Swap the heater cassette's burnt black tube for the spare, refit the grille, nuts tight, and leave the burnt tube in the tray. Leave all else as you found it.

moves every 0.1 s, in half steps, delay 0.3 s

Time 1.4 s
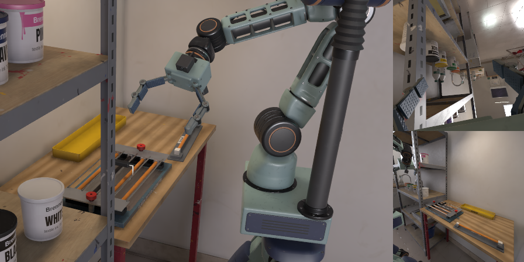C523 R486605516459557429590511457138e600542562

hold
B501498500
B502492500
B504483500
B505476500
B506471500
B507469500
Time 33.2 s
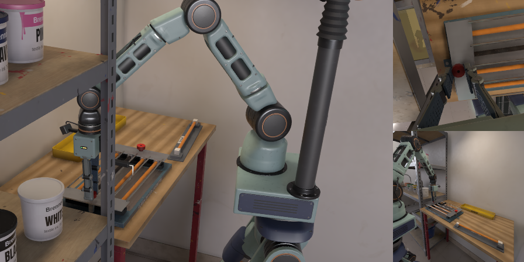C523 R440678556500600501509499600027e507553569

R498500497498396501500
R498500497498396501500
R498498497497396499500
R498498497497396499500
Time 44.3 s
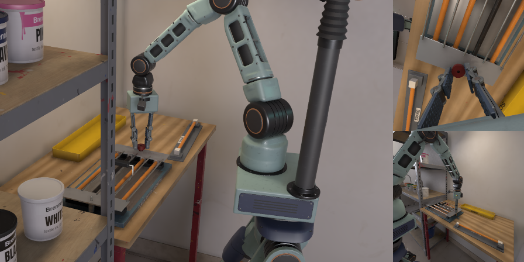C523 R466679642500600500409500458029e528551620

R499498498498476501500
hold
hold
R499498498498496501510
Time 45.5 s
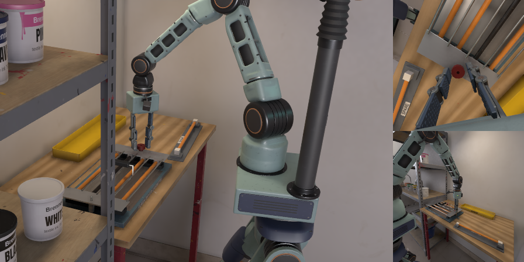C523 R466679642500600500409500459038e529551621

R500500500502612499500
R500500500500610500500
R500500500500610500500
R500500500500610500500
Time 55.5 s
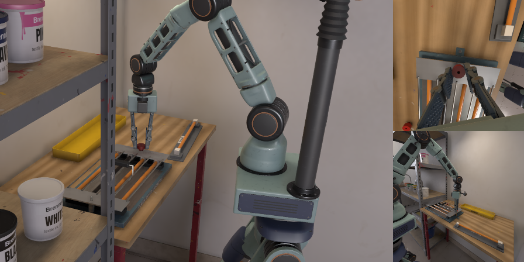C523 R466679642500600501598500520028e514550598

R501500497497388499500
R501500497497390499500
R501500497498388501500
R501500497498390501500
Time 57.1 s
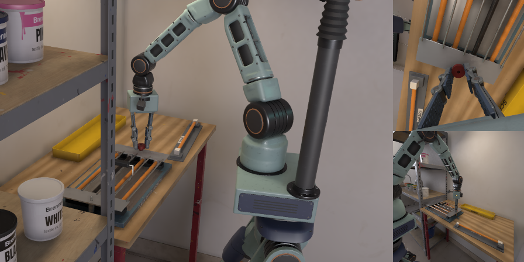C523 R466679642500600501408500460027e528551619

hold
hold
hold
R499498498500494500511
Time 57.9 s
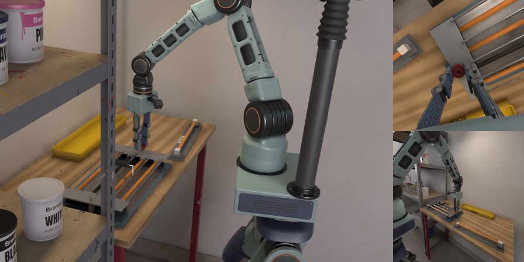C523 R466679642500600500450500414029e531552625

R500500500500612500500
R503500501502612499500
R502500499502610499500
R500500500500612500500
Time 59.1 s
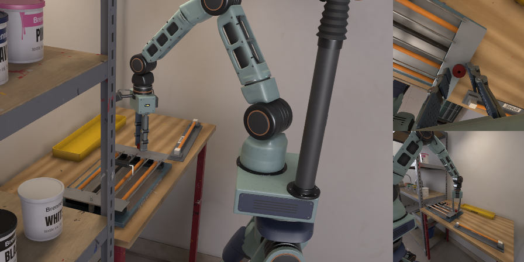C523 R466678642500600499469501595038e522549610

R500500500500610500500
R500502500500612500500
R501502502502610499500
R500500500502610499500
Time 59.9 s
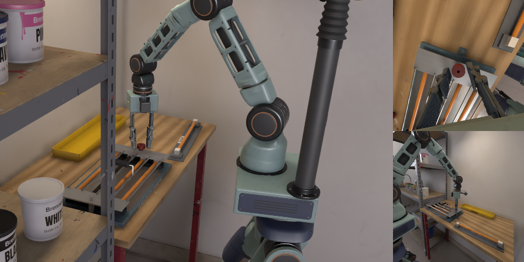C523 R466678642500600500598500522038e515550599

R500500500502610499500
R500500500500610500500
R500500500500610500500
R503500501502610499500
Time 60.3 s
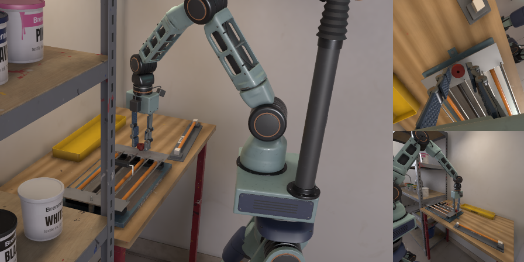C523 R466679642500600500581500441038e511551593

R500500500502604499462
R500500500502570499500
hold
R500500500500466500500
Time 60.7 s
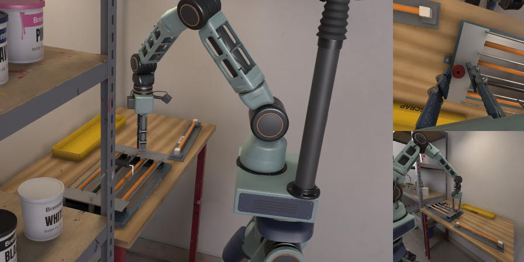C523 R466678642500600500512500401038e507553587

R500500500498414501500
R500500500498392501500
R501500497498388501500
R501500497498390501500
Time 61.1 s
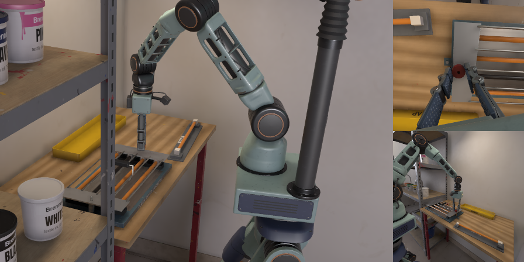C523 R466678642500600500510500401029e505554586

R501500497497390499500
R501500497497390499500
R501500497497386499500
R501500497497388499500
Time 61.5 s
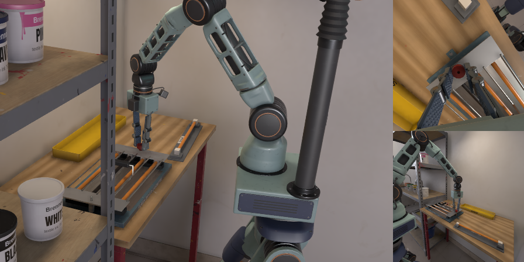C523 R466678642500600501580500440029e510551592

R501500497497390499500
R501500497497388499500
R502500496497388499500
R502500496497388499500
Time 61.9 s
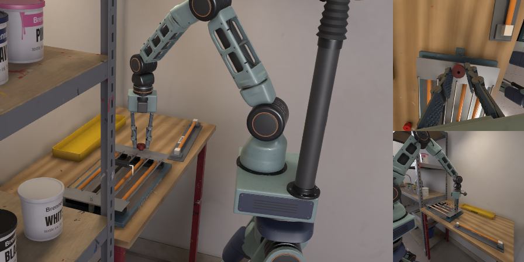C523 R466678642500600501598500520029e514550597

R502500496497390499500
R502500496497390499500
R502500496499390498500
R502500499499388498500
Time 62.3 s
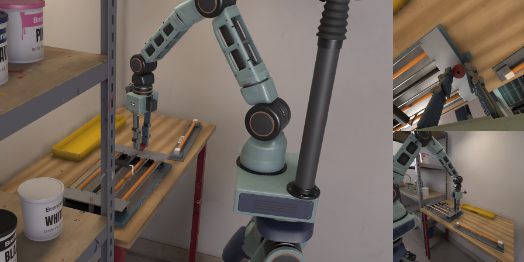C523 R466678642499600501550500587029e518549603

R502500499497388499500
R502500499497388499500
R502500499499388498500
R502500499497390499500
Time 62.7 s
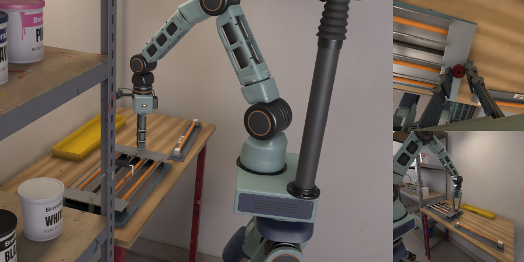C523 R466678642500600500470500595029e521549608

R502500499497390499500
R500498500497388499500
R500498500500388500500
R500498500500390500500
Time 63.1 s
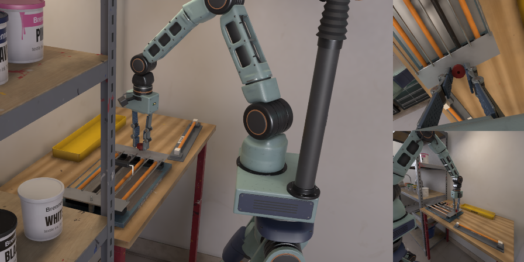C523 R466678642500600500409500542029e524549613

R500498500500390500500
R498498501500388500500
R497498499500398500500
R497498499500436500500
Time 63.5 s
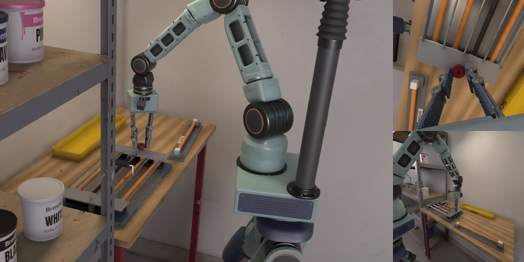C523 R467678642500600500408500460029e528550619

hold
hold
R497498499500500500500
hold
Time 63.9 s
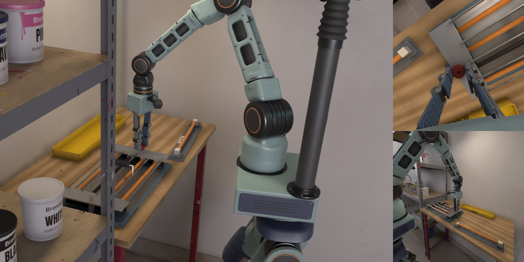C523 R467678642500600500447500415029e531552624

hold
R497498499500496500510
R497498499500498500509
R499500498500538500500
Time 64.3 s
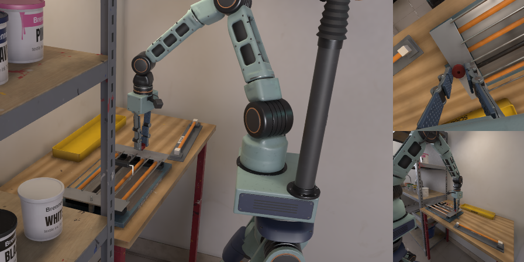C523 R467678642500600500448500415029e531552624

R500502500500584500500
R500500500500608500500
R500500500500610500500
R500500500500612500500
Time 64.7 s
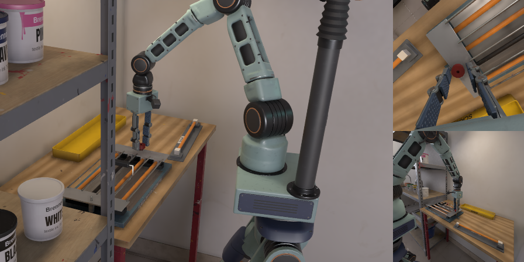C523 R466678642500600500433500426038e531552624

R502500499499610498500
R502500499501612497500
R500500500502610499500
R500500500502610499500
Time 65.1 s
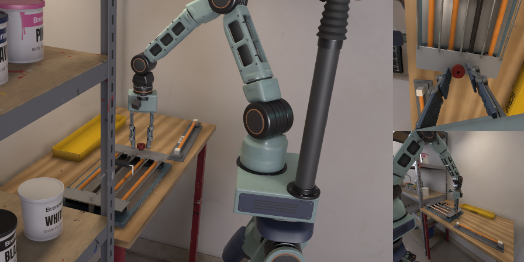C523 R466678642500600500400500500038e527550618

R501500502500610500500
R500500500500610500500
R500500500502610499500
R500500500501612497500
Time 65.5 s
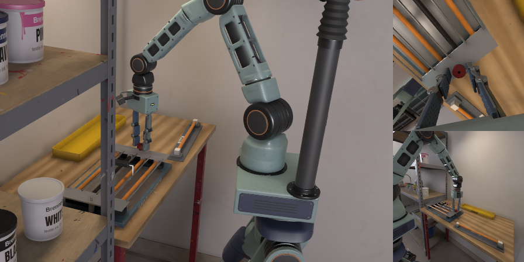C523 R466678642500600500433500574038e524549612

R500500500500612500500
R500500500500612500500
R500500500502610499500
R500502500502610499500
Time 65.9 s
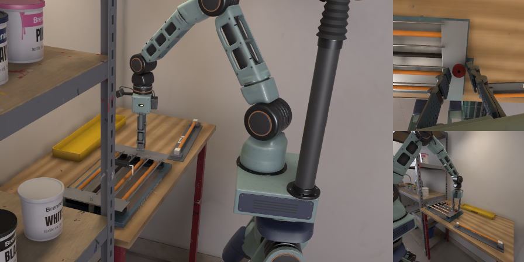C523 R466678642500600500510500599038e520549607

R500502500500610500500
R500500500500610500500
R500500500502612499500
R500500500502612499500
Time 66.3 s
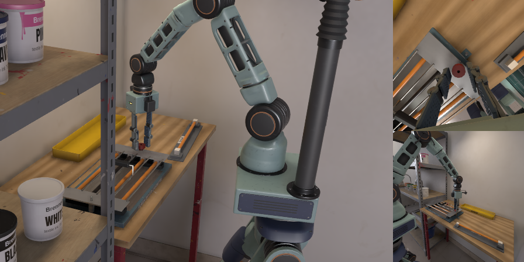C523 R466678642500600500580500560038e517549601

R502500499500612500500
R500500500500610500500
R500500500502610499500e485506478
R500500500502612499500
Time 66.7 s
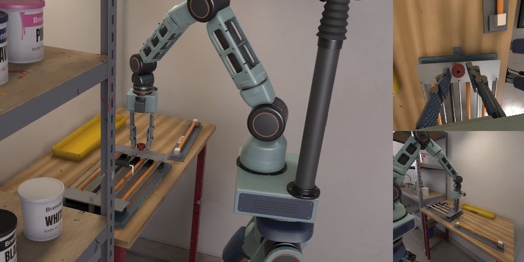C523 R466678642500600500598500480038e513550596

R503500501502610499500
R500500500500610500500
R500500500500604500462
R501500502502572499500
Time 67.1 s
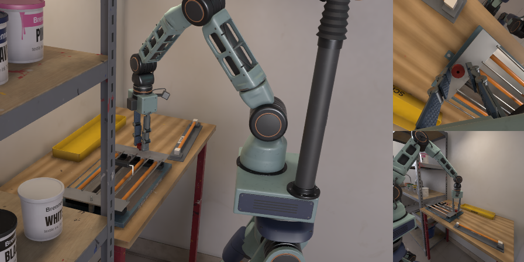C523 R466678642500600500551500414038e509552591

hold
R500500500500466500500
R500500500498414501500
R500500500498392501500
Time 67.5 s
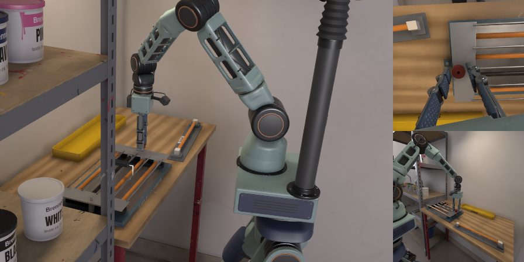C523 R467678642500600500491500400038e505554586

R499500498498390501500
R499500498498388501500
R499500498498388501500
R500500496497388499500
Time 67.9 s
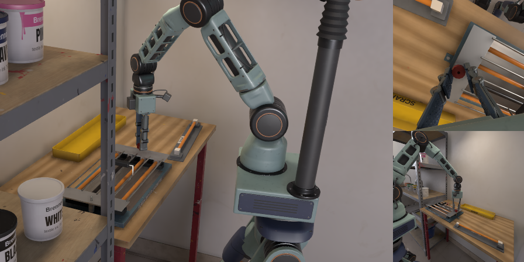C523 R466678642500600500550500413029e508552589

R500500496497388499500
R500500496497390499500
R500500496497390499500
R502500496497388499500
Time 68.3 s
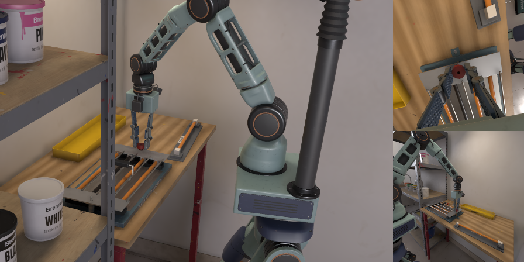C523 R466678643500600501598500480028e512550595

R502500496497388499500
R502500496497390499500
R502500496497390499500
R502500496499388498500
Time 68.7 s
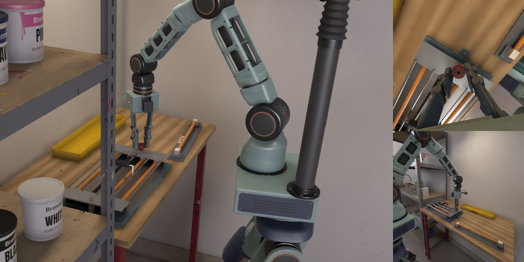C523 R466678642499600501581500559028e516549601

R502498496499388498500
R503498498497390499500
R503498498499390498500
R503498498499390498500
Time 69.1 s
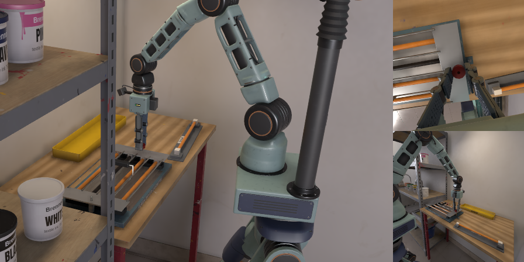C523 R466678642499600501511499599028e520549606

R502498499497388499500
R502498499497388499500
R502498499499390498500
R500498500499392498500
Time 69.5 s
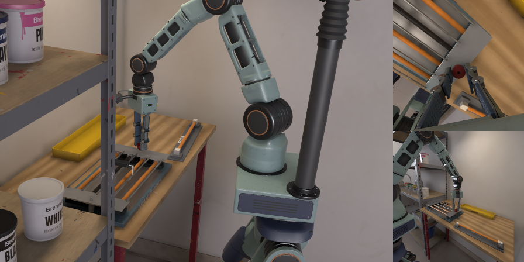C523 R466678642500600500434499575028e523549611

R500498500499388498500
R500498500500390500500
R498498501500390500500
R498498501500388500500
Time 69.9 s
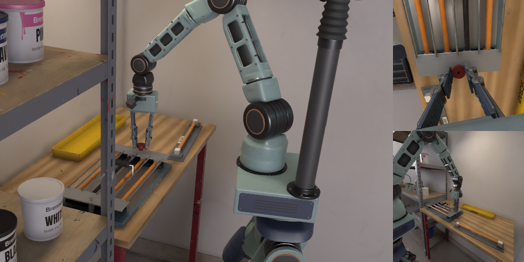C523 R466678642500600500400500501028e527550616

R498498501498394501500
R498500501498434501500
R497500499
hold
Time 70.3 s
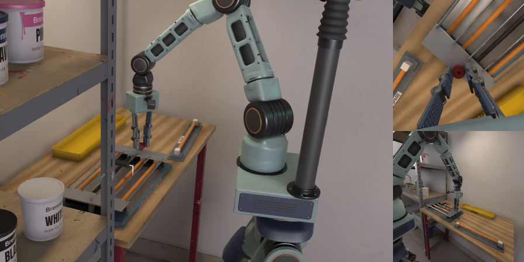C523 R467678642501600500432501427028e530551622

R497500499
hold
R497494499
R497488499
R497490499
